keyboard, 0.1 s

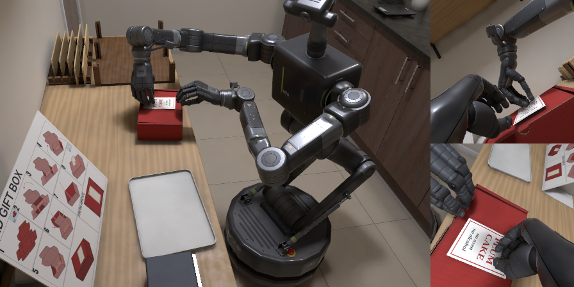R -177 764 1175, 14 96 25, -2 25 -97, 7, tips 15 37 125, 21 60 127, 4 58 126, -13 59 122, -28 60 109. L -65 744 1145, -83 56 -1, 56 83 0, 13, tips 15 -32 125, 21 -61 125, 4 -60 126, -13 -61 121, -28 -63 109. Base. Camera 853, 5 63 77, 100 -7 0

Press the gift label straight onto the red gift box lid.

R> d10 r3 w1 z3 index 0 -1 -1 L> a6 r1 s21 e2
